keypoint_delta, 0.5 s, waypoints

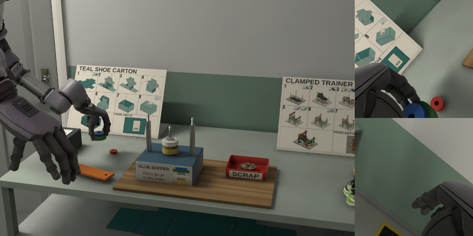R -242 373 800, 0 100 0, 97 0 -25, 96, tips 15 -12 123, 26 105 124, 5 106 125, -16 106 122, -40 102 103. L -300 672 1739, 0 100 0, -57 0 -82, 47, tips 15 -15 124, 23 -77 125, 5 -77 125, -11 -40 59, -27 -38 54. Base. Camera 763, 0 33 94, 100 0 0

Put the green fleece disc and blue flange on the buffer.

R500500500 L581408448509500513492500488t501486498i499508499m500507498r500499498l500498497
